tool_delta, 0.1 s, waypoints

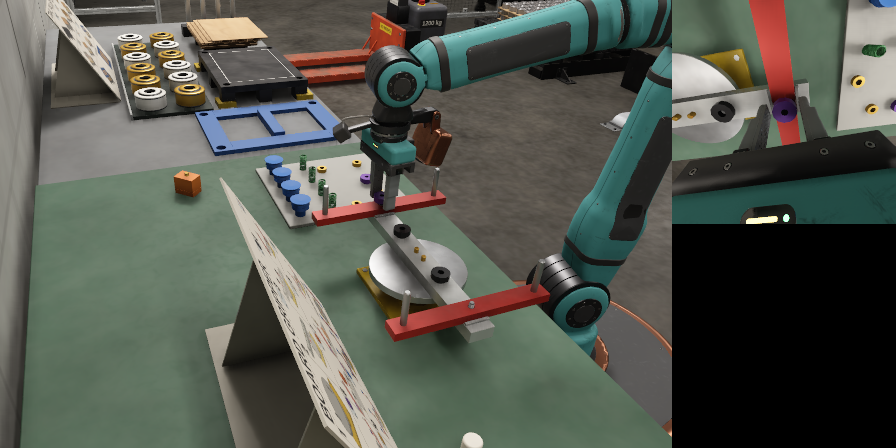R 107 528 915, 0 100 0, -44 0 90, 38. Base. Camera 632, 2 54 84, 100 -4 0

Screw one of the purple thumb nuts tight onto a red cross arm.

R500501500500500477500 B500500500
